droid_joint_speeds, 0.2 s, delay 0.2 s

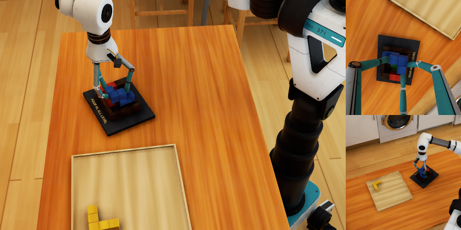R joints 81 76 -69 97 -91 102 -123, 462 -418 99, -2 1 -100, 80 -59 -2, 45, tips 0 -48 200, 14 8 199, -20 10 199. Torso joints 360. Base. Camera 982 382 1050, -46 -47 -75, -72 70 0

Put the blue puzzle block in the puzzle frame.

[-0.04, 0.01, -0.01, 0.02, -0.01, -0.05, 0.01, 0.83, 0.000, 0.000, 0.000, 0.000, 0.000, 0.000, 0.000, 0.000, 0.000, 0.000, 0.000, 0.000, 0.00]
